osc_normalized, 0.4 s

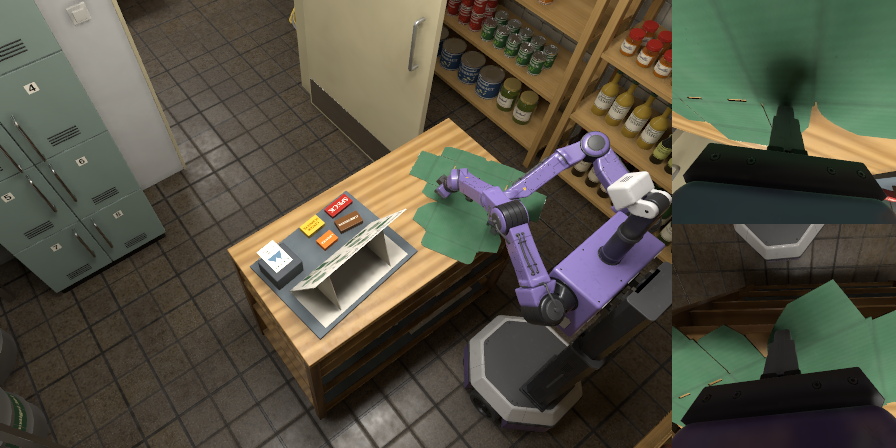R 409 -5 875, 0 0 -100, -10 99 0, 0. L 674 30 880, 43 -9 -90, -9 99 -14, 0. Base. Camera -34 1091 2583, 42 -32 -85, -63 -78 -2

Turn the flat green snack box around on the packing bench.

[-0.023, 0.088, 0.169, 0.000, 0.003, 0.018, 1.00, 0.117, -0.079, 0.173, -0.039, -0.130, -0.027, 0.99, 0.000, 0.000, 0.000]
